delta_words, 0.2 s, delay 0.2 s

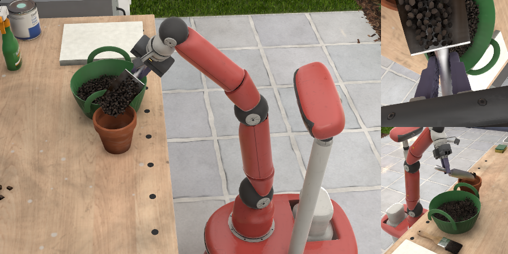R -132 950 1279, -46 82 33, -77 -56 31, 16. Camera 2030, 1 67 74, 100 -2 0

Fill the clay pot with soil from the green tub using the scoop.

R left 15 up 18 near 19 tipaway 13 ccw 4 tipright 1 close 16
